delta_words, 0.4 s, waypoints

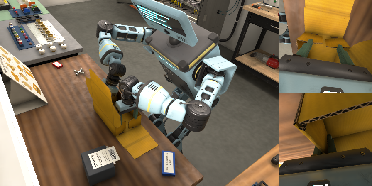R -164 853 952, -39 88 -27, 55 -1 -83, 12. L -17 804 776, -1 100 -1, -85 -1 -53, 73. Base. Camera 1688, 3 63 77, 100 -5 0

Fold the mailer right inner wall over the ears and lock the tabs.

R left 5 down 13 near 3 tipaway 1 close 3 L right 1 down 13 cw 1 tipright 1 open 1 B500500500
